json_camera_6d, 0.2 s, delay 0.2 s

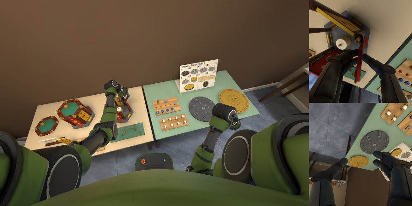R 437 123 694, 28 17 94, -75 -58 33, 61, tips 0 -40 145, 12 38 147, -12 38 147. L -270 -27 994, -8 55 83, 83 -43 36, 1, tips 0 11 145, 12 -8 146, -12 -7 147. Base. Head -3 60. Camera 1823, 0 -50 -87
{"right": {"position": [0.437, 0.123, 0.694], "rotation": [-0.600, 0.799, 0.031, -0.749, -0.575, 0.329], "gripper": 0.061, "thumb": [0.000, -0.040, 0.145], "index": [0.012, 0.038, 0.147], "middle": [-0.012, 0.038, 0.147]}, "left": {"position": [-0.270, -0.027, 0.994], "rotation": [-0.553, -0.721, 0.417, 0.829, -0.425, 0.363], "gripper": 0.001, "thumb": [0.000, 0.011, 0.145], "index": [0.012, -0.008, 0.146], "middle": [-0.012, -0.007, 0.147]}, "base": [0.000, 0.000, 0.000], "head": [-0.054, 1.049]}

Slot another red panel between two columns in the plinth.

{"right": {"position": [0.437, 0.122, 0.694], "rotation": [-0.600, 0.799, 0.031, -0.749, -0.575, 0.329], "gripper": 0.061, "thumb": [0.000, -0.040, 0.145], "index": [0.012, 0.039, 0.147], "middle": [-0.012, 0.039, 0.147]}, "left": {"position": [-0.275, -0.016, 1.007], "rotation": [-0.553, -0.723, 0.414, 0.828, -0.421, 0.370], "gripper": 0.000, "thumb": [0.000, 0.001, 0.141], "index": [0.012, 0.000, 0.143], "middle": [-0.012, 0.002, 0.143]}, "base": [0.000, 0.000, 0.000], "head": [-0.054, 1.049]}
